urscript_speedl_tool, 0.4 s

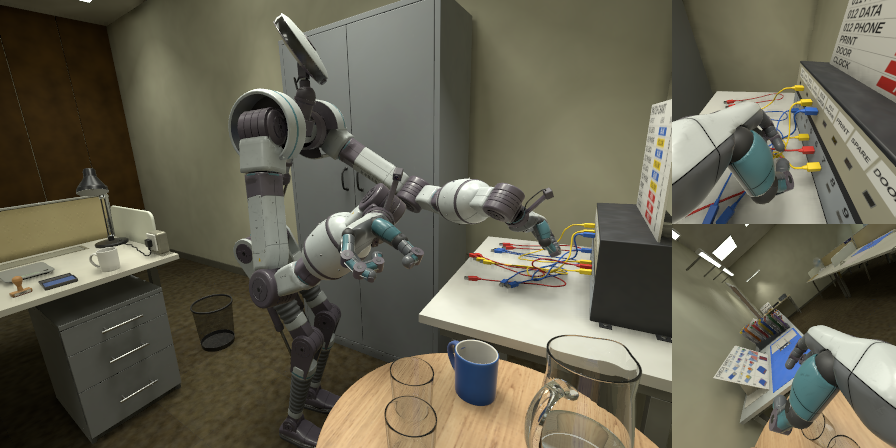R 76 209 503, 38 34 -86, -92 0 -40, 34, tips 24 21 138, 23 98 147, 8 54 93. L 624 362 917, 51 81 -28, -47 -1 -88, 4, tips 24 -41 133, 27 -76 135, 9 -54 93. Base. Camera 1251, -2 24 97, 100 7 0

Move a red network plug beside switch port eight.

speedl(in_tool([0.000, 0.000, 0.000, 0.00, 0.00, 0.00]), a=5) # right
rq_move(222) # right
set_thumb([0.000, 0.028, -0.005]) # right
set_index([0.005, -0.034, -0.016]) # right
set_middle([0.000, 0.000, 0.000]) # right
speedl(in_tool([-0.005, 0.008, -0.011, 0.00, 0.00, 0.00]), a=5) # left
rq_move(245) # left
set_thumb([0.000, 0.002, 0.000]) # left
set_index([0.000, -0.004, 0.000]) # left
set_middle([0.000, 0.000, 0.000]) # left
set_base([0.000, 0.000, 0.000])
